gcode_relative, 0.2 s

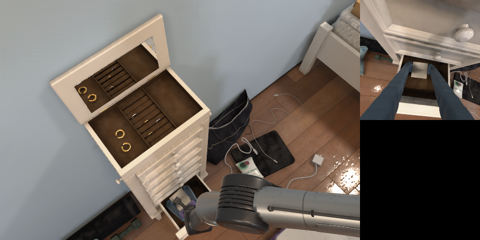R 701 372 346, 44 -8 -90, 4 -99 11, 76. Camera 385 515 1912, 37 -23 -90, -62 -79 -5

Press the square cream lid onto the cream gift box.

G91 G1 X2.1 Y-2.4 Z-2.3 A1.3 B1.4 C0.0 S74.3
